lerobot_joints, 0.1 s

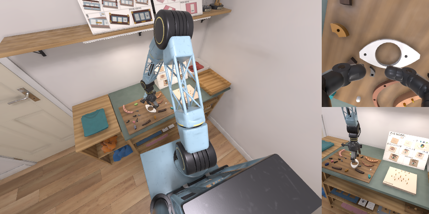R joints 6 41 12 116 -20 30 -6, 616 31 75, -8 -4 -100, 88 46 -9, 30, tips 0 -27 159, 30 125 157, 0 26 160, -30 125 157. Torso joints 522. Camera 9 177 904, 55 -21 -81, -36 -93 0
{"j1.pos": 5.7, "j2.pos": 40.9, "j3.pos": 12.1, "j4.pos": 116.0, "j5.pos": -20.3, "j6.pos": 30.1, "j7.pos": -5.8, "grip.pos": 19, "thumb_x.pos": 0.0, "thumb_y.pos": -27.4, "thumb_z.pos": 158.6, "index_x.pos": 30.3, "index_y.pos": 125.1, "index_z.pos": 156.6, "middle_x.pos": 0.0, "middle_y.pos": 25.5, "middle_z.pos": 160.4, "ring_x.pos": -30.3, "ring_y.pos": 125.2, "ring_z.pos": 156.5, "t1.pos": 522.1}

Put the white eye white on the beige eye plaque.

{"j1.pos": 4.6, "j2.pos": 42.8, "j3.pos": 12.3, "j4.pos": 112.1, "j5.pos": -18.4, "j6.pos": 29.1, "j7.pos": -4.2, "grip.pos": 29, "thumb_x.pos": 0.0, "thumb_y.pos": -34.4, "thumb_z.pos": 158.4, "index_x.pos": 30.3, "index_y.pos": 125.0, "index_z.pos": 156.7, "middle_x.pos": 0.0, "middle_y.pos": 32.4, "middle_z.pos": 160.2, "ring_x.pos": -30.3, "ring_y.pos": 125.0, "ring_z.pos": 156.7, "t1.pos": 522.7}
